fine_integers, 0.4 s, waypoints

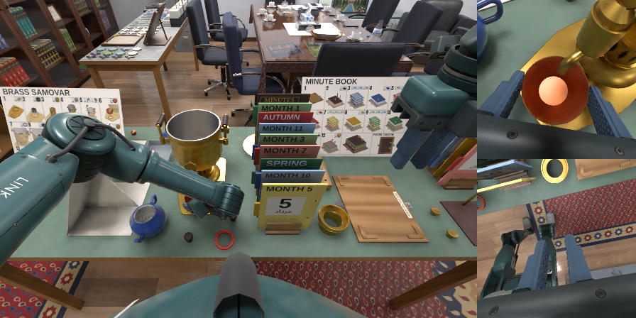R 342 -259 380, 0 0 -100, 1 -100 0, 22. L 505 127 50, 52 50 -69, 70 -71 1, 77. Base. Head 0 45. Camera 111 0 610, 71 0 -70, 0 -100 0
34248,-25869,37968,-31414,-132,27,2193,50458,12749,4999,-24444,-10145,-10587,7654,0,0,0,10,7815

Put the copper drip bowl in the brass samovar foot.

34266,-25839,37977,-31412,-133,26,2193,49950,12306,4975,-24466,-10132,-10572,6656,-1,10,0,16,7812
